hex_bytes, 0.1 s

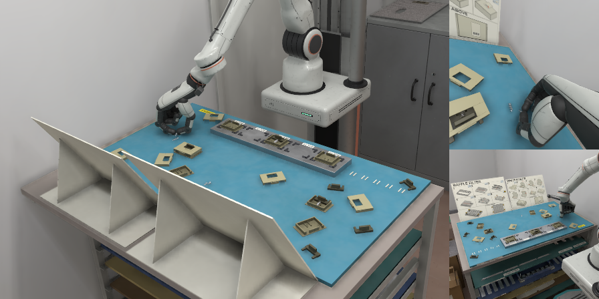R -227 896 1688, -1 100 -1, -98 -1 19, 0, tips 24 54 154, 26 76 156, 9 62 104, -14 57 93, -30 56 84. Base. Camera 904, -4 50 87, 100 7 0

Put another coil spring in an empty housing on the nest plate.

7FF8037EC800800800FFF8008008008008008008018067F18008007F28008077F2800800800
